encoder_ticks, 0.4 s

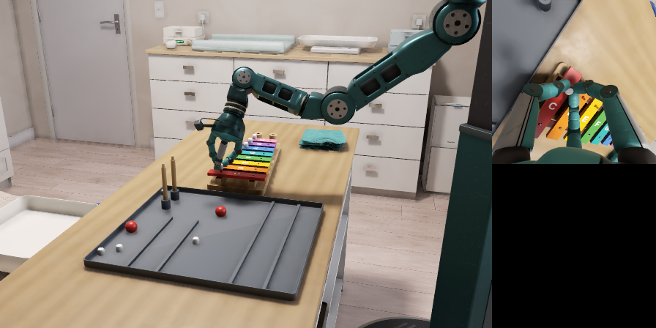R joints -48 44 66 32 -96 85, 446 460 862, 31 14 -94, 78 -60 17, 9, tips 0 -16 152, 6 4 148, -14 8 152. Torso joints 625. Base. Camera -761 1054 1366, 81 -46 -35, -49 -87 0
1504,2547,2794,2411,960,3011,9,0,-16,152,6,4,148,-14,8,152,625,0,0,2048

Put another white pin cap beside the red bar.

1504,2544,2781,2410,974,3003,0,0,-11,150,6,3,148,-7,4,149,625,0,0,2048
